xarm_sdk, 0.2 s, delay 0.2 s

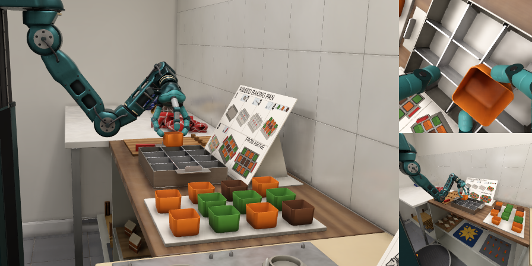R 505 -98 137, 10 -45 -89, -19 87 -46, 68, tips 0 -42 152, 37 21 152, -37 21 152. Base. Camera 498 -1560 424, 6 98 -20, 100 -6 2
arm.set_servo_cartesian([504.9, -98.2, 137.1, -152.4, 0.1, -167.4])
arm.set_gripper_position(392)
arm.move_thumb(0.0, -42.0, 151.9)
arm.move_index(36.9, 21.3, 152.4)
arm.move_middle(-36.9, 21.3, 152.0)
base.move(0.0, 0.0, 0.0)

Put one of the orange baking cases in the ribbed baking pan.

arm.set_servo_cartesian([503.5, -23.1, 121.5, -152.2, 0.1, -167.7])
arm.set_gripper_position(372)
arm.move_thumb(0.0, -42.3, 151.5)
arm.move_index(35.4, 20.6, 151.9)
arm.move_middle(-34.0, 19.3, 152.2)
